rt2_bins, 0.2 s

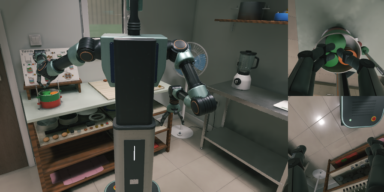R 162 -267 794, 0 0 -100, 0 100 0, 126, tips 0 -75 146, 12 74 147, -12 74 147. L 471 648 952, 0 0 -100, 62 -79 0, 2, tips 0 10 144, 12 -10 146, -12 -9 146. Base. Camera -985 35 1465, 92 -8 -38, -8 -100 3

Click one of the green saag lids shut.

0 128 128 128 128 128 128 0 128 128 128 128 128 128 128 128 128 128 128 118 128 128 97 239 128 128 128 128 128 128 128 128 128 128 128 128
